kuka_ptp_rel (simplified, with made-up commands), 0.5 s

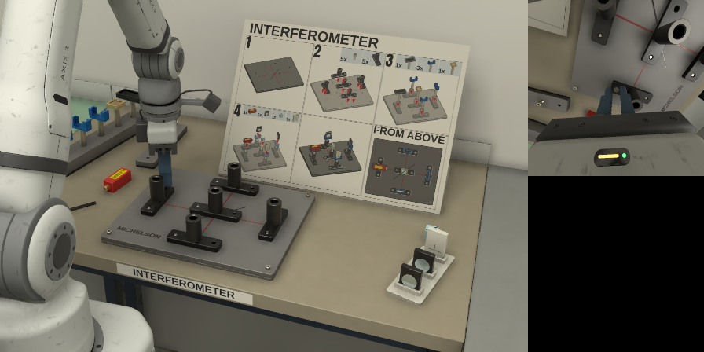R joints 0 26 120 0 34 -111, 507 4 48, 0 0 -100, -93 -36 0, 14. Torso joints 491. Base. Camera -489 -426 670, 84 21 -50, 25 -97 1

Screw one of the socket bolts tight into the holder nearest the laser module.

PTP_REL {A1 -0.05, A2 1.24, A3 0.65, A4 0.01, A5 -2.15, A6 -47.64}
